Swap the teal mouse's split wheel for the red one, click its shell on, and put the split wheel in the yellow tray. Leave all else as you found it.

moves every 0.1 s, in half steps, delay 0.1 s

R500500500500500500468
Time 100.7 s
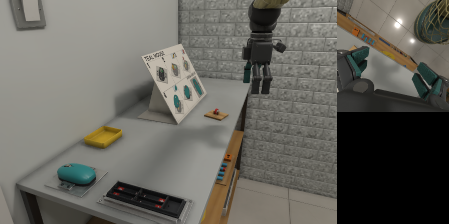C522 R570555440500600499490499400112e577429341

R487500494
R469502486
R444504475500502500500
R420506466500504500500e486512471
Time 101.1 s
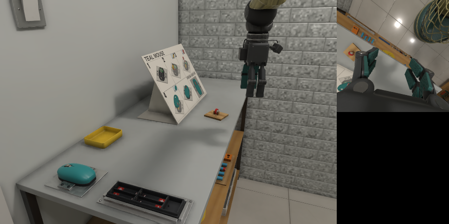C522 R566556438500600499490499400080e576430340

R408506461500506500500e497506479
R404506459e507498492
R402506460501506502500e512492500
R400506459501506502500e500500500
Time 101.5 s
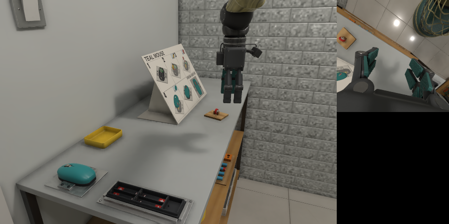C522 R546557430500600500487500401080e574432334

R401506458498506501500e495504503
R401508458498506501500e489508502
R401508458499508503500e489506509
R399506457499508503500e483508507
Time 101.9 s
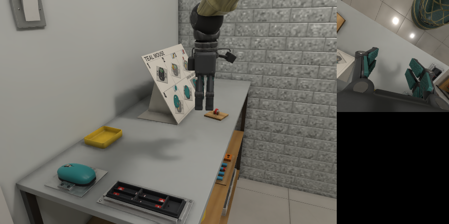C522 R524558421501600500482500402080e572433334

R400506459499508503500e482510513
R400508459498508501500e477514511
R400506459498506501500e471520505
R400508459501506502500e473518513
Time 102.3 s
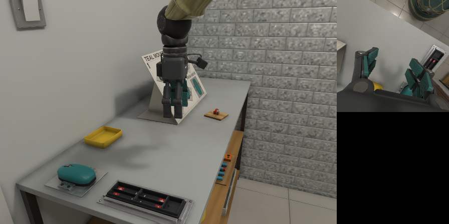C522 R502560412501600500476500403080e568436335

R401508458501508502500e472518516
R402506460498508501500e469518523
R400506459498508501500e463526512
R401508458499506503500e458534504
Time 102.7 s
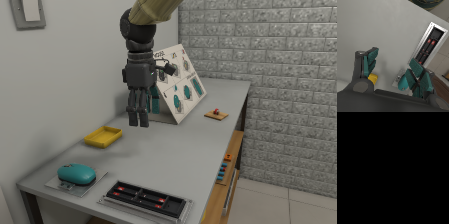C522 R481561403501600500470500405080e561441337

R400510456501506502500e462532515
R401510458501506502500
R401512461499506503500
R401516458499506503500
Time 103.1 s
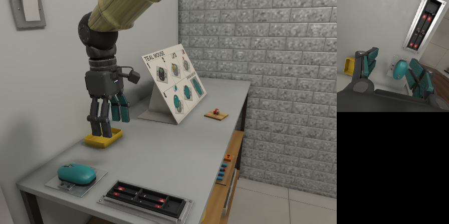C522 R460563394501600500466501406080e551449339

R410522460
R422528469498502501500
R443530478498502501500
R466530485
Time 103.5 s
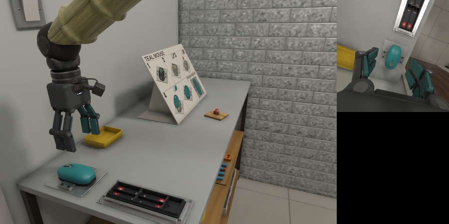C522 R441567387501600500463500407080e540461339

R484520493501502502500
R495508499
Re500502493
hold
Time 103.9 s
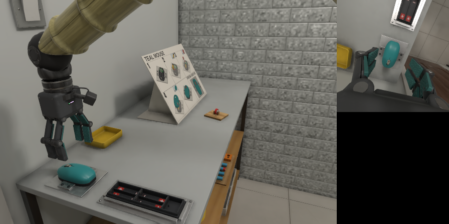C522 R438571385501600500462500408080e537465339

hold
R500502500500500500492
R496516505
R492534509
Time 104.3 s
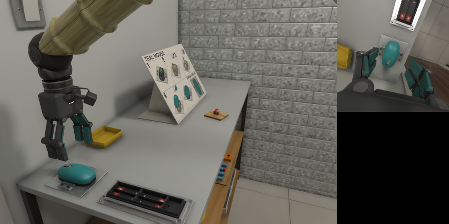C522 R438572385500600500462500408072e537466338

R491558512
R494574510498502501500
R499568505
R499552503
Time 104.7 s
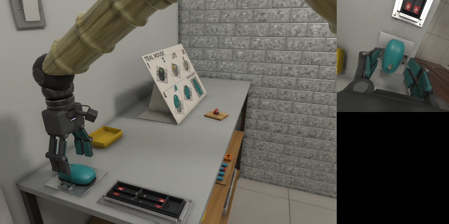C522 R436585388501600499461500408072e532471341

R502532499501500502500e489518493
R502520499e494512490
Re498504497
R500502500
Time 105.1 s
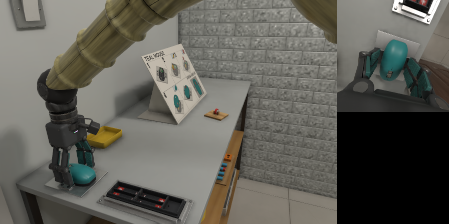C522 R436591388500600500461500408072e530475341

hold
R499500498500500500473
hold
hold
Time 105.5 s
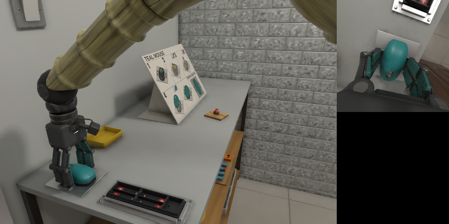C522 R436591388500600500461500408060e530476341

hold
hold
hold
R502492499
R502484499
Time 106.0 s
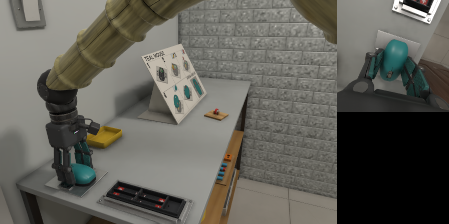C522 R436591388500600500461500408055e530476341

R502470499
R501460502
R512458512
R527458526
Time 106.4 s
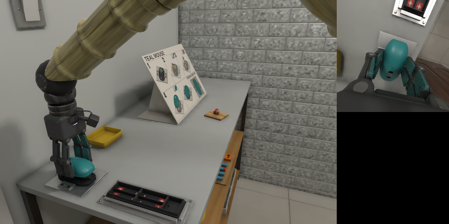C522 R436585388500600500461500408055e531473341

R549468545
R567482563
R572496569
R569504564e521470525
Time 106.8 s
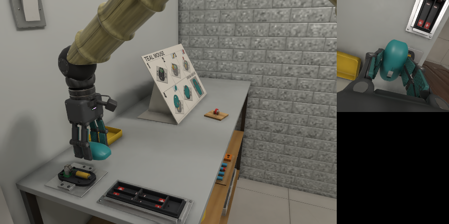C522 R448580399499600499461499408055e537464345

R558516552e511484519
R544530539e503496521
R529550527502500499500e492510518
R518558515e484520516
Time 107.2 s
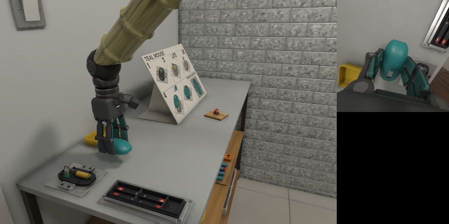C522 R459585409500600499461499408055e540460351

R507548505
R503532501
R500516500
hold
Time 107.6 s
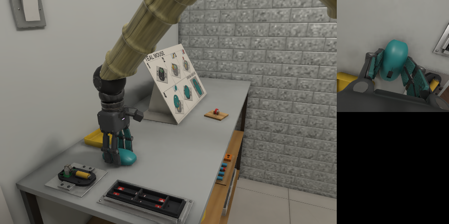C522 R461595411500600500461500408055e537464354

hold
hold
hold
R502498499500500500513
hold
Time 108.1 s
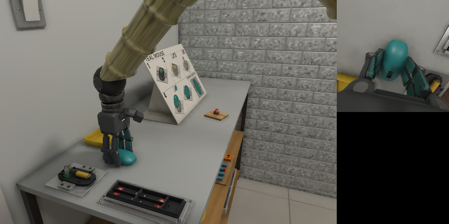C522 R461595411500600500461500408055e537464354

hold
R499500498
R499496498
R500474500
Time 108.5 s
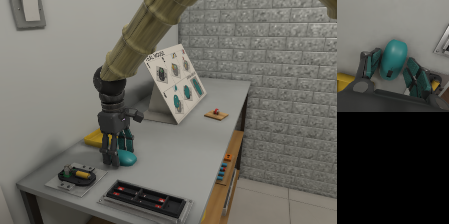C522 R461595410500600500461500408068e537464354

R497450499
R489442493
R475450485500500500460
R450468474500500500460
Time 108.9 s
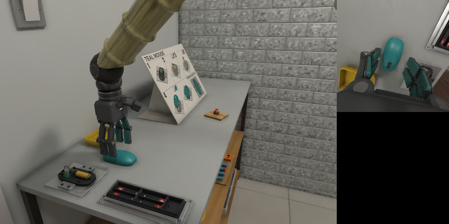C522 R459585409499600500461500408068e540460353

R428482461499500498460
R416494452499500498477e464548474
R412502447
R413504449
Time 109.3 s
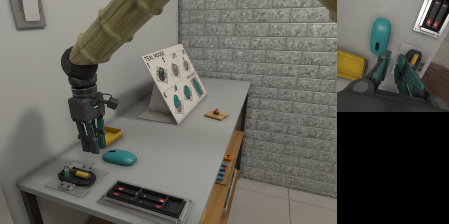C522 R443581401501600500461500408020e536466348

R421502456
R440502465
R460500475
R481500488
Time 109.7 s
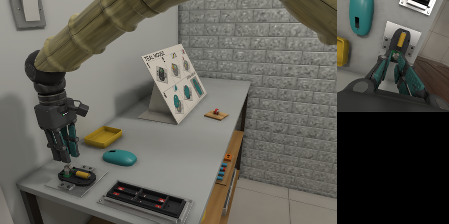C522 R428581393501600500461500408020e529477346

hold
R500500500
hold
R500500500
R500510500
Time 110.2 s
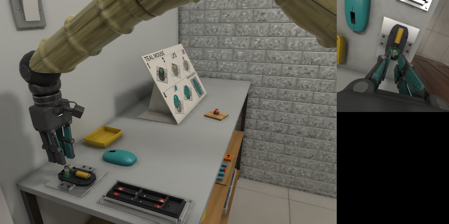C522 R427581392500600500461500408020e528478346

R500520500
R501526502
R501522502
R500512500
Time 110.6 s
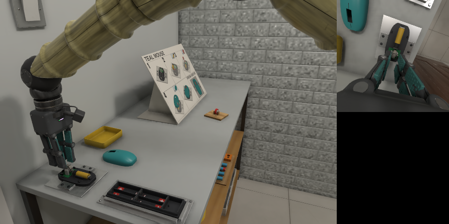C522 R427585392500600500461500408020e527480347

hold
hold
R502498499501500502487
hold
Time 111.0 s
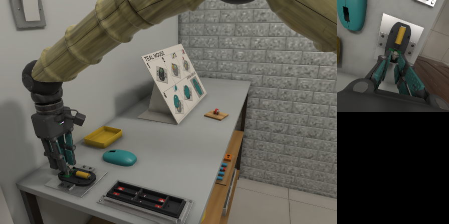C522 R427587392500600500461500408020e526481347

R500500500500500500500
R500500500
hold
R500500500500500500497
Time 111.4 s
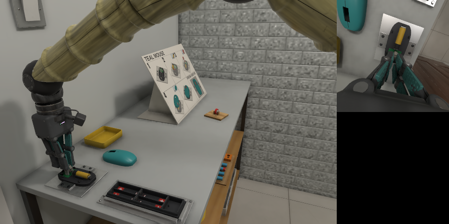C522 R427587392500600500461500408009e527480347

R500500500500500500497
R500500500500500500497
R500500500500500500497
R500498500500500500497
R499488498500500500497
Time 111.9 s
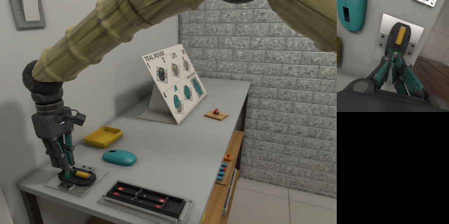C522 R427587392500600500461500408009e526480347

R503474501500500500497
R510462510500500500497
R524460525e517470502
R542470548
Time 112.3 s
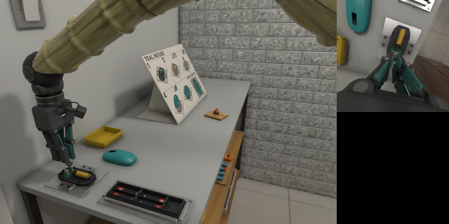C522 R428581393500600500461500408009e528478347

R558482564
R569490575
R572496581
R574498580502500499500e526466533
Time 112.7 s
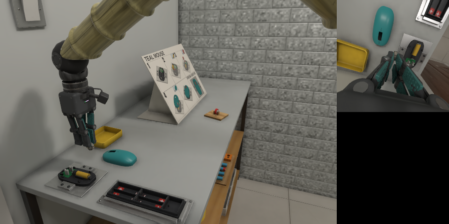C522 R441578408500600499461499408009e533469352

R572498581502500499497e525470534
R570498577502500499497e524472537
R566502573e520476539
R556516560e514488536
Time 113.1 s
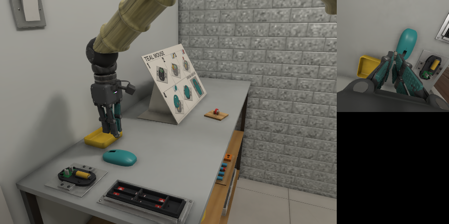C522 R457578425500600500461500408009e539461361

R542530545e505498532
R526544529e495510524
R515550517e487518517
R508542507e487518510
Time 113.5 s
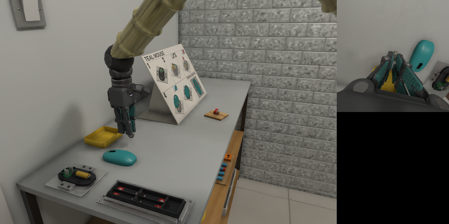C522 R464585433500600500461500408009e540461368

R503528501
R501512497500500500497
R499502498
R500498500
